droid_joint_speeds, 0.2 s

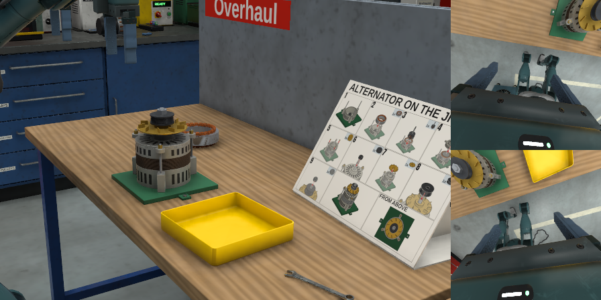R joints 137 47 -107 110 -54 98 -120, 369 -194 366, 0 0 -100, 0 -100 0, 110. L joints 139 51 -107 116 -53 98 -117, 340 202 360, -1 0 -100, 1 -100 0, 110. Torso joints 406. Base. Camera 27 -1316 547, 43 85 -31, 89 -45 1

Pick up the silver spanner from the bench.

[0.00, 0.00, 0.00, 0.00, 0.00, 0.00, 0.00, 0.00, 0.00, 0.00, 0.00, 0.00, 0.00, 0.00, 0.00, 0.00, 0.000, 0.273, -0.056, 0.00]
